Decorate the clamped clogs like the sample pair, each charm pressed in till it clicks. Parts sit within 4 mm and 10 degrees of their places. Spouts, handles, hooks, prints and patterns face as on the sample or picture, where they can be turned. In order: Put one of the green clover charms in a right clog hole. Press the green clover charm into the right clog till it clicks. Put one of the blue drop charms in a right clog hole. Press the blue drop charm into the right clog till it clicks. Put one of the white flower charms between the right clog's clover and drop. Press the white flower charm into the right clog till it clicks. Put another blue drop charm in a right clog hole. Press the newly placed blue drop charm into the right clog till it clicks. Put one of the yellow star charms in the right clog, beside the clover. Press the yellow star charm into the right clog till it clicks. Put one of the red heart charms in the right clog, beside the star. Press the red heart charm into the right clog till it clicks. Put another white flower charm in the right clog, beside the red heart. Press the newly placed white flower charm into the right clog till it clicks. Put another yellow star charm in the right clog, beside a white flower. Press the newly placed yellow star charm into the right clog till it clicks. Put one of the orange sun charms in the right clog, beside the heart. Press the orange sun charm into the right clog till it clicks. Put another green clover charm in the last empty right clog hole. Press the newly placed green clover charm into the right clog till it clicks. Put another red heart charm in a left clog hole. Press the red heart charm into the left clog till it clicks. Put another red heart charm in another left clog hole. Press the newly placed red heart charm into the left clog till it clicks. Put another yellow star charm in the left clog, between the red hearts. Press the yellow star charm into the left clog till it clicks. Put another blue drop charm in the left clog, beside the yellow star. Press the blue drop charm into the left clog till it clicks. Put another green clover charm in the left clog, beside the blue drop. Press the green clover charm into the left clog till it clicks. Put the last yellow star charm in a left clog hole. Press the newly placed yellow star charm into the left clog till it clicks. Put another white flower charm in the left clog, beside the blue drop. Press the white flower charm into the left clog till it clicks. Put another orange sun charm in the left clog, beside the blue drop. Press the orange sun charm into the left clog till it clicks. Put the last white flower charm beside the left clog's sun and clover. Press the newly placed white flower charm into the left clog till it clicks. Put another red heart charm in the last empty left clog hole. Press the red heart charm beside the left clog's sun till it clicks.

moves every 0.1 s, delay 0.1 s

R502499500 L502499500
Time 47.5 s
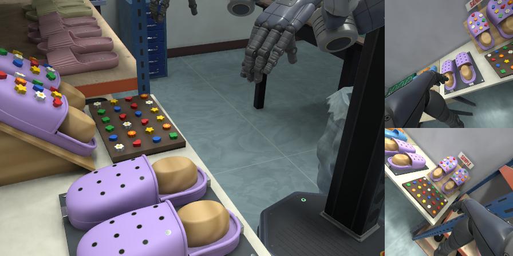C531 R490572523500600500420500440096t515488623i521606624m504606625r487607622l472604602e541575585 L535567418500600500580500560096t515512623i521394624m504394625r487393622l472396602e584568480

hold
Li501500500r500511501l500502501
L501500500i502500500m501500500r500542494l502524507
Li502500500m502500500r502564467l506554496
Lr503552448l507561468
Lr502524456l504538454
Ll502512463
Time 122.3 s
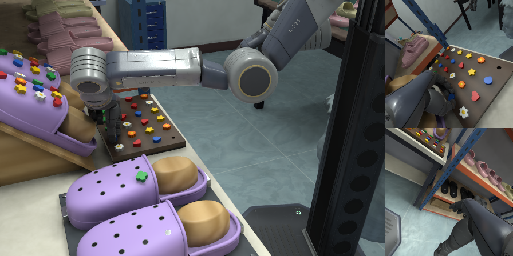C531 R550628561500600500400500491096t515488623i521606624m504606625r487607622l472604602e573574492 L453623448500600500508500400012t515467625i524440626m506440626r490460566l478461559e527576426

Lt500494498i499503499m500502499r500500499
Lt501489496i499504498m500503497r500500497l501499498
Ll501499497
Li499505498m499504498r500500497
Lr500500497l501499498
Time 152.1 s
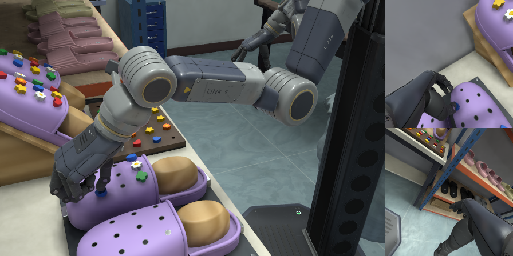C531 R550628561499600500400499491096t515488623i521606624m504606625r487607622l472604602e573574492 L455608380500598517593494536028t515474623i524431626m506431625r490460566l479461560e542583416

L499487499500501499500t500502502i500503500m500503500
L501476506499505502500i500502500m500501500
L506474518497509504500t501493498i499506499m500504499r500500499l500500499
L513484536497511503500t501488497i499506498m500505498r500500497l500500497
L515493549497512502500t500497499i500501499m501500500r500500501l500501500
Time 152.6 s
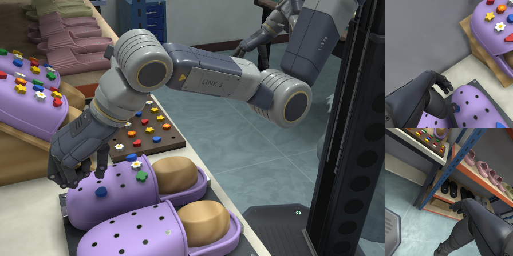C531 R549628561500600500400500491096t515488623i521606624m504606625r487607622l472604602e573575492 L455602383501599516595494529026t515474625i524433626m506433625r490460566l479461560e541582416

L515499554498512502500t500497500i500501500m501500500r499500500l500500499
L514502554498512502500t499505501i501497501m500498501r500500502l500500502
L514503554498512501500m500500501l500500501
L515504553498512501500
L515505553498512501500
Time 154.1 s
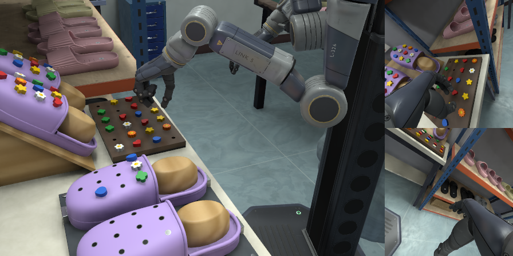C531 R549628561500600500400500491096t515488623i521606624m504606625r487607622l472604602e573574492 L479612467500600502593500463023t515472624i524434625m507434625r490460566l478461560e569594435

L502514505499506500500
L501507500
L501502499
hold
hold
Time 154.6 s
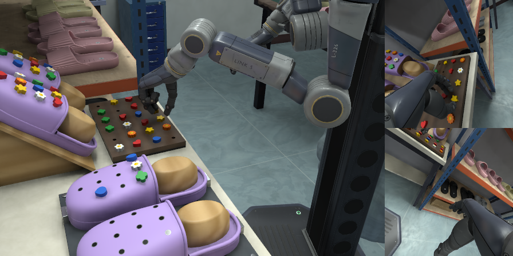C531 R549628561500600500400500491096t515488623i521606624m504606625r487607622l472604602e573574492 L480619472500600500589500454023t515472624i524434625m507434625r490460566l478461560e571594436

hold
hold
hold
L501500499
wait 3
L501506501
L501512501t500497500i500503500m500504500
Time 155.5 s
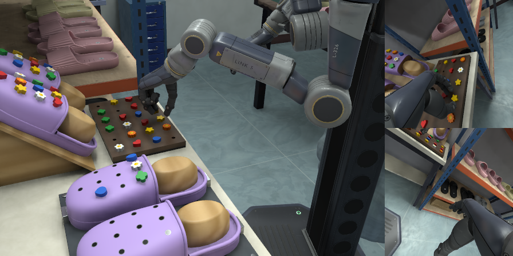C531 R549628561500600500400500491096t515488623i521606624m504606625r487607622l472604602e573574492 L480619471500600500589500454023t515472624i524434625m507434625r490460566l478461560e571594436

L501510500t500496500i500504500m500505500
L501505500i500504500m500505500
L500502500t500497500i500504500m500505500
Lt500497501i500504501m500505500
L501500500t500502500i500504500m500500499
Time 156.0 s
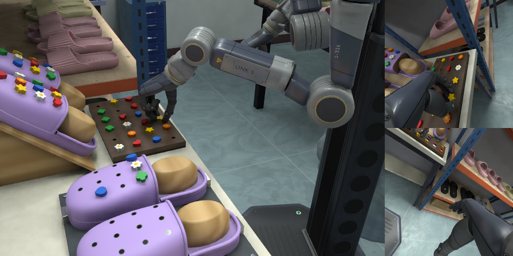C531 R549628561500600500400500491096t515488623i521606624m504606625r487607622l472604602e573574492 L480623471500600500589500454015t515469624i524439625m507439626r490460566l478461560e572594436

Lt500499500i500501500m500502499
Lt501495498i499502498m499503498r500500499l500500499
Lt501490498i499503499m499505499r500500497l501500497
Lt501492498i499502499m500504499
L501498500r500500497l501499497
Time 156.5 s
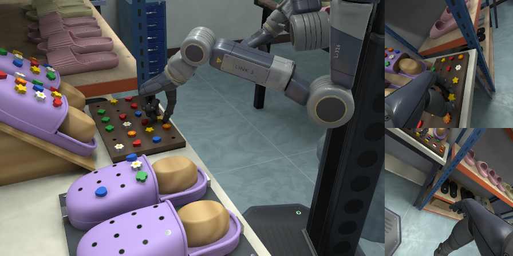C531 R549628561500600500400500491096t515488623i521606624m504606625r487607622l472604602e573574492 L480623471500600500589500454012t515469624i524441625m506441625r490460565l479461559e572594436

L501496501i499503499r500500497l501500497
L500492501r500500497l500500498
L501486500r500500497l500500498
L500477496501502500500
L499470490503505500500
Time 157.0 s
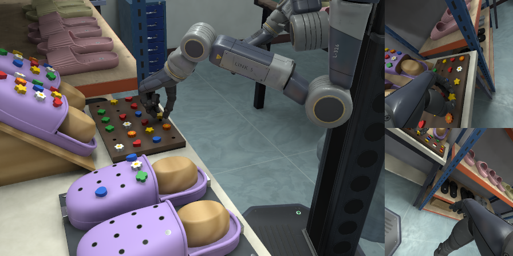C531 R549628561500600500400500491096t515488623i521606624m504606625r487607622l472604602e573574492 L480620471500600500589500454012t515468624i523441625m507441625r491460560l479461555e571594436

L498471475503506499500t500493498i500503499r499499498l500499498
L496476460503506499500
L494481452504506499500e485497489
L494485450503506499500m499504498r500499499l500499499e483496486
L495487449503506499500
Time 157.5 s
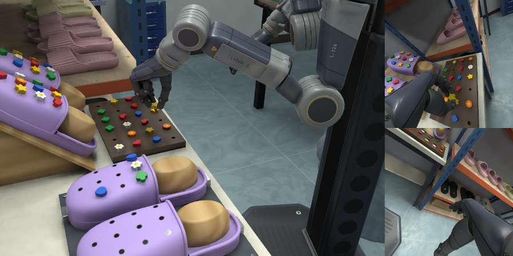C531 R549628561500600500400500491096t515488623i521606624m504606625r487607622l472604602e573574492 L477606456501600506584502445012t515468624i524441625m507441626r490459558l478460552e564593433

L495488450503505499500r500499499
L494489450503505500500
L494490449503506500500
L494492449503506499500
L494494449503505499500t499492498r500499499
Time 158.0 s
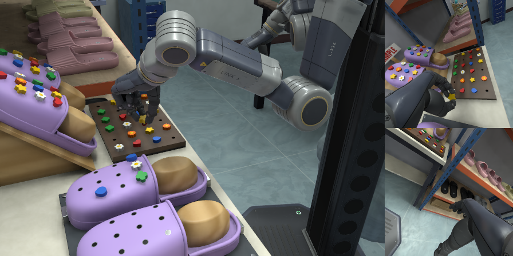C531 R549628561500600500400500491096t515488623i521606624m504606625r487607622l472604602e573574492 L474600425503599512576505436012t515468624i524441625m506441625r490458557l478459552e550588421

L494495449503505500500t499491497i499504499m500505498
L494496449503506501500
L494497448503506500500l500499499
L495499450503505500500t501491498
L496505457503505500500
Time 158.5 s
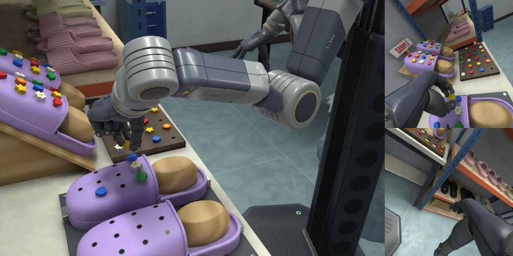C531 R549628561500600500400500491096t515488623i521606624m504606625r487607622l472604602e573574492 L470598399505598518570509429011t514468624i524441625m506441625r490457556l478458551e541579408

L497511467503505500500
L499513483502504500500
L501512497
L501507503499501501500
hold
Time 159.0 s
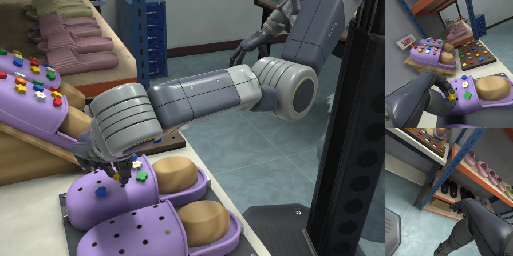C531 R549628561500600500400500491096t515488623i521606624m504606625r487607622l472604602e573574492 L469604384507597523564513424011t514468624i524441625m506441625r490457556l478458551e537570398

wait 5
L501499502
hold
hold
hold
L502502502500502500500t500492498i499503499m500504499r500499500
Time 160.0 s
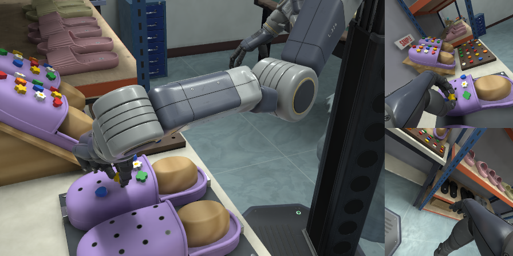C531 R549628561500600500400500491096t515488623i521606624m504606625r487607622l472604602e573574492 L469604385506597522564513424011t514468624i524441625m506441625r490457556l478458551e537570399

L502505503501504501500t500493498
L502506503501504501500i500502499r500500501l501501501
L501505502t500494498
L501503502499500500500r500501501l501501502
L501503502t500496499i500501500m500503499l500500501
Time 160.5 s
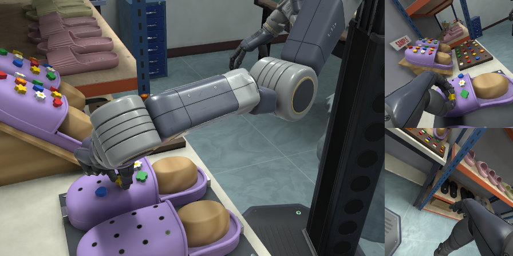C531 R549628561500600500400500491096t515488623i521606624m504606625r487607622l472604602e573574492 L469607385507597523560514421012t514468624i524441625m506441626r490457557l478459551e536570399

L502503502t500498500m500501500l500499500
Lt500501500i500499500m500499500r500499499
Lt500502500i500498500m500498500l500500499
L501498501t500503500i500496500m500496500
Lt500503500i500496500m500496500
